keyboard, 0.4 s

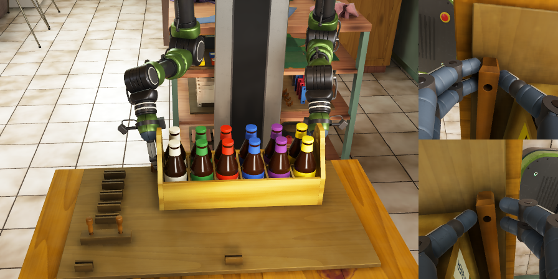R -150 798 1235, 14 99 1, -6 0 100, 24, tips 0 -21 145, 12 20 146, -12 20 146. L 297 812 1266, -7 100 0, 6 0 -100, 15, tips 0 17 145, 12 -16 146, -12 -16 146. Base. Camera 1599, 0 51 86, 100 0 0

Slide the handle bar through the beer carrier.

R> f7 s1 x8 thumb 0 1 0 index 0 -6 0 middle 0 -4 0 L> x14
